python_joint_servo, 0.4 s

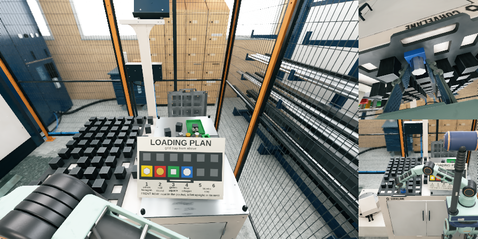R joints -73 62 0 67 -47 52 105, 379 595 47, 59 -2 -81, 3 100 -1, 44. Torso joints 450. Base. Camera 9 131 708, 84 -4 -54, -5 -100 0
arm.servo_j([-1.277, 1.082, -0.003, 1.163, -0.817, 0.901, 1.830])
arm.gripper.move(0.044)
torso.move(0.450)
base.move(0.000, 0.000, 0.000)

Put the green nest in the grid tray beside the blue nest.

arm.servo_j([-1.267, 1.021, 0.004, 1.185, -0.803, 0.927, 1.793])
